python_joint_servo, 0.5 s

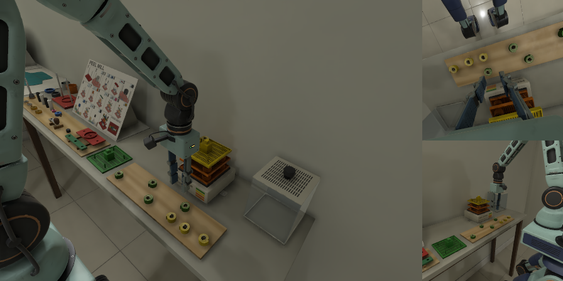R joints -5 12 -9 125 3 43 -3, 405 -17 923, 1 0 -100, 4 100 0, 39. Torso joints 314. Base. Camera 43 -376 1401, 69 49 -54, 62 -78 8
arm.servo_j([-0.089, 0.207, -0.148, 2.180, 0.048, 0.745, -0.049])
arm.gripper.move(0.039)
torso.move(0.314)
base.move(0.000, 0.000, 0.000)

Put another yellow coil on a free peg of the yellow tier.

arm.servo_j([-0.033, 0.248, -0.148, 2.378, 0.071, 0.511, -0.157])
